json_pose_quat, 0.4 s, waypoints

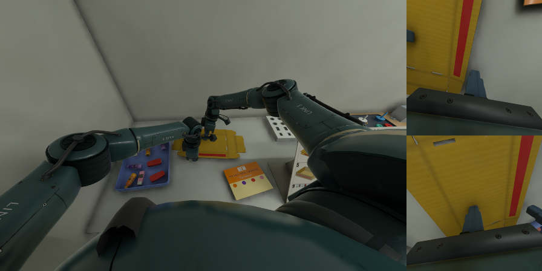R 552 -247 16, -10 28 -95, -89 41 22, 0. L 443 -139 30, 2 -1 -100, -89 45 -3, 0. Base. Head -24 47. Camera 100 -32 572, 62 -28 -73, -41 -91 0
{"right": {"position": [0.552, -0.247, 0.016], "rotation": [0.032, -0.523, 0.839, 0.148], "gripper": 0.000}, "left": {"position": [0.443, -0.139, 0.030], "rotation": [0.008, -0.526, 0.850, -0.011], "gripper": 0.000}, "base": [0.000, 0.000, 0.000], "head": [-0.420, 0.822]}

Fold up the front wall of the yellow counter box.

{"right": {"position": [0.549, -0.247, 0.007], "rotation": [0.029, -0.524, 0.838, 0.149]}, "left": {"position": [0.455, -0.145, 0.015], "rotation": [0.020, -0.526, 0.850, -0.028]}, "head": [-0.418, 0.821]}
